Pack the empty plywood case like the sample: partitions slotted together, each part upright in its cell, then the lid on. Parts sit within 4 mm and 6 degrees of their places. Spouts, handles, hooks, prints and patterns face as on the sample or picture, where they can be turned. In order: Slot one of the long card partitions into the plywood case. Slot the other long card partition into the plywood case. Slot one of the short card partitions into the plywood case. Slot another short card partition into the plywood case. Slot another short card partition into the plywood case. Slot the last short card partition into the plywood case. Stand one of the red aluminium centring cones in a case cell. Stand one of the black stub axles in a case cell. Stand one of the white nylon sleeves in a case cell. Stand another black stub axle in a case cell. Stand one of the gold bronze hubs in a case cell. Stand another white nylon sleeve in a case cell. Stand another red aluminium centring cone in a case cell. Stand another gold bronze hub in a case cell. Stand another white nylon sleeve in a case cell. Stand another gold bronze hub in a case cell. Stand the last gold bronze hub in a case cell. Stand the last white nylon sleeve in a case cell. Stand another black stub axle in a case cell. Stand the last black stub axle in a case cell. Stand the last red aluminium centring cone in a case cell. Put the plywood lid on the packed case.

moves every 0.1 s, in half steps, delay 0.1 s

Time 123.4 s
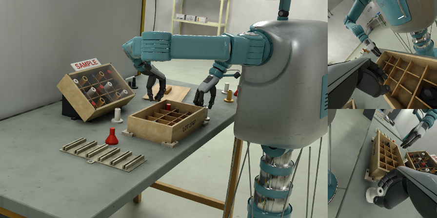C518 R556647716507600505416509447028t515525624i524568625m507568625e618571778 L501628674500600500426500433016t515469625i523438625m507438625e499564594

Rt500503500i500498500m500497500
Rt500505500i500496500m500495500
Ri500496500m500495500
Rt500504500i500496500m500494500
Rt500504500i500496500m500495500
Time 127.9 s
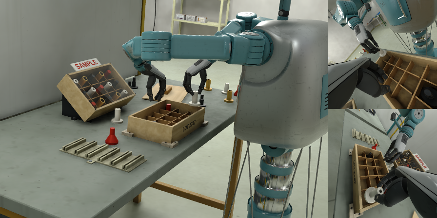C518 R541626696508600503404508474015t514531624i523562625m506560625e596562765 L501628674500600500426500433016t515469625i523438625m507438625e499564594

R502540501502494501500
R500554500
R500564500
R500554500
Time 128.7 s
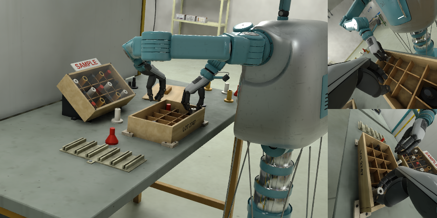C518 R541644697507600504405508471015t514531624i523562625m506560625e596573763 L501628674500600500426500433016t515469625i523438625m507438625e499564594

R500502500
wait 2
R500502500t499506499i500498500m500496499
Rt500502500i500499500m500499500
Rt500499500i500501500m500501500
Ri500502500m500501500
Rt500498500i500502500m500502500
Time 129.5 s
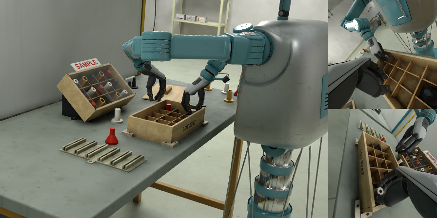C518 R541645697507600504405507471017t514529625i524563625m506561625e596574763 L501628674500600500426500433016t515469625i523438625m507438625e499564594

R500502500t500498500i500503500m500503500
Ri500501500
R500492500m500502500e498488499
R500478500e497478501
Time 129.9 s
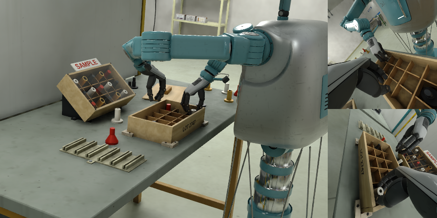C518 R541645697507600504405508471021t514528624i524565625m506564625e596573763 L501628674500600500426500433016t515469625i523438625m507438625e499564594

R500464500t501502500i500499500
R500456504
R503460517
R509476539499500502500
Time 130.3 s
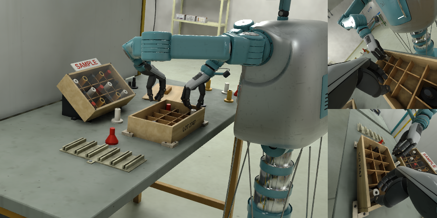C518 R541637697506600504405507471020t515529624i524564625m506564625e597567765 L501628674500600500426500433016t515469625i523438625m507438625e499564594

R514490563
R519498585499500502500e567484547
R520502599499500502500e577484548
R521504601498500504500e583490544
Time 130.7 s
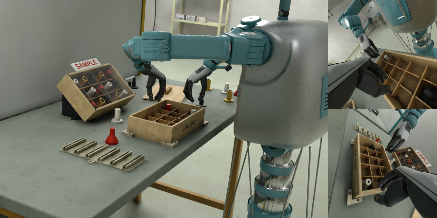C518 R545635712505600504404506471020t515530624i524564625m506565625e611564775 L501628674500600500426500433016t515469625i523438625m507438625e499564594

R522508604e584490537
R522510604499500502500e582488532
R522508604498500504500e575488523
R522508604
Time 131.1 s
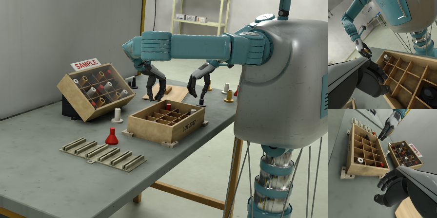C518 R549637735502600502404503471019t515530624i524564625m506565625e629562781 L501628674500600500426500433016t515469625i523438625m507438625e499564594

R521506601499500502500
R521508599497500501500
R518506591499500502500
R515506575499500502500
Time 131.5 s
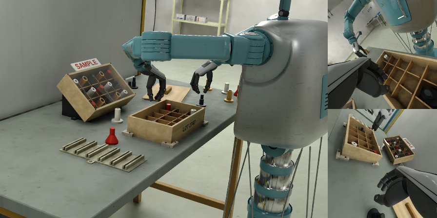C518 R554638757501600500404501471019t515530624i524564625m506565625e641561783 L501628674500600500426500433016t515469625i523438625m507438625e499564594

R511508553499498502500
R506510531
R502510514
R500506504
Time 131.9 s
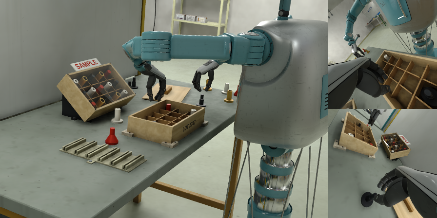C518 R556640766499600500405500470019t515530624i524564625m506565625e644563784 L501628674500600500426500433016t515469625i523438625m507438625e499564594

R500502500
hold
hold
R500512500
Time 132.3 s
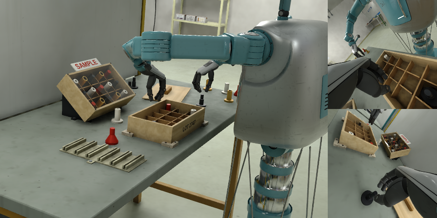C518 R557640767500600500405500470019t515530624i524564625m506565625e644563784 L501628674500600500426500433016t515469625i523438625m507438625e499564594

R501526498
R501530498e489506500
R500526500501502498500
R500516500
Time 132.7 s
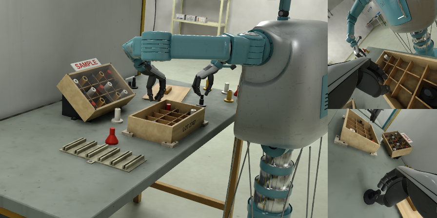C518 R556646767500600500404500471019t515530624i524564625m506565625e642564783 L501628674500600500426500433016t515469625i523438625m507438625e499564594

R501508498500500500500
hold
Rt500503500i500498500m500497500
Rt500505500i500496500m500495500
Rt500505500m500495500
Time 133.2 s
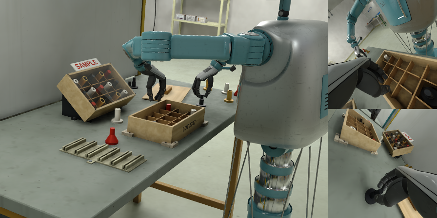C518 R557647766500600500404500471017t515531624i524563625m506563625e642565783 L501628674500600500426500433016t515469625i523438625m507438625e499564594

Rt500505500i500496500m500495500
Rt500500499i500496500m500495500
Rt500499500i500496501m500500499
Ri500495500m500500499
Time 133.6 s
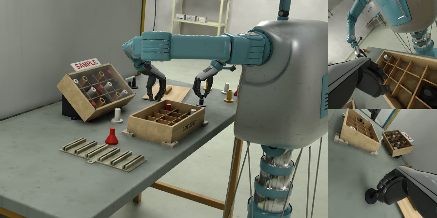C518 R557647766500600500404500471010t515533625i524558625m506558626e642565783 L501628674500600500426500433016t515469625i523438625m507438625e499564594

Ri500494500
Rt500505499i500498499m500497500
Rt501510497i499497498m500495499
Ri499498498
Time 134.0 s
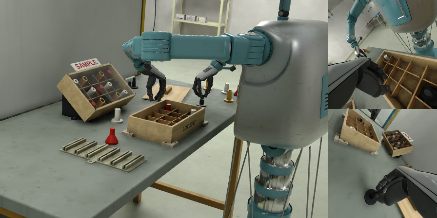C518 R557647766500600500404500471009t515533625i524555626m506558625e642565783 L501628674500600500426500433016t515469625i523438625m507438625e499564594

Rt501510497i499497498m500496498
Rt501511497i499495499m500495498
Ri499495498
hold
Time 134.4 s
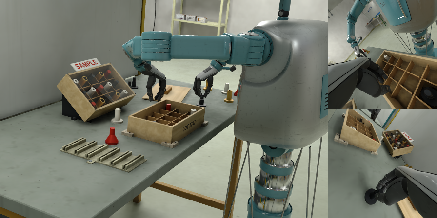C518 R557647766500600500404500471007t515534624i524556625m507557625e642565783 L501628674500600500426500433016t515469625i523438625m507438625e499564594

R500498500 L499500497
R500492500 L490500487
R498484499 L479500473
R494478489 L464500453
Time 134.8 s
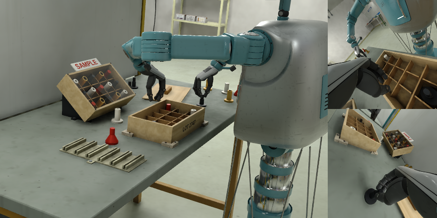C518 R557646766500600500404500471007t515535624i524556625m507558626e642564783 L499628672500600500426500433016t515469625i523438625m507438625e499564592

R493476473500498500500 L452500437
R487474450500496500500t501511496m499494497 L442500424
R480470432500494500500t501513495i498494498m499493496 L438500418e513498466
R476466417500492500500t502515495m499492496 L437500415e514496469
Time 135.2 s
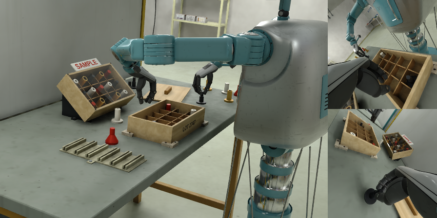C518 R554641759500600500405500469007t515535624i524556625m506557625e639562783 L488628658500600500426501433016t515469625i523438625m507438625e502565584

R473464409500492500500i498493498 L436500417e510500478
R474464407498494499500 L436500417e506498487
R475464408498494499500 L438502418
R473462409500492500500 L442500424
